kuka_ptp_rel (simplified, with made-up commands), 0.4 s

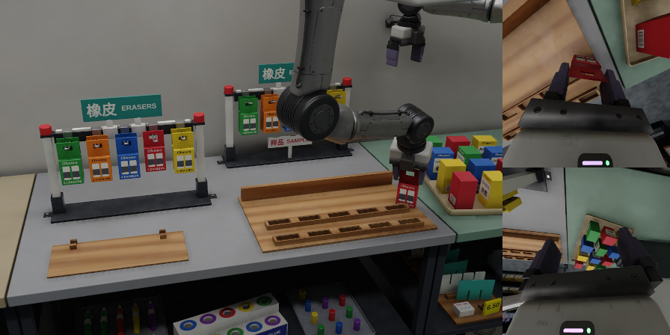R joints 20 49 -38 106 51 -91 32, 431 -329 1155, 0 1 -100, 7 -100 -1, 94. L joints 2 11 -87 91 -9 -64 37, 107 -89 955, 20 -28 -94, -81 -59 0, 52. Torso joints 719. Base. Camera -835 868 1583, 80 -42 -43, -46 -89 0

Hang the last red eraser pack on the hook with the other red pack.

L: PTP_REL {A1 -0.08, A2 0.54, A3 0.18, A4 2.76, A5 0.23, A6 -2.18, A7 -0.57}
L: GRIP(47.0)
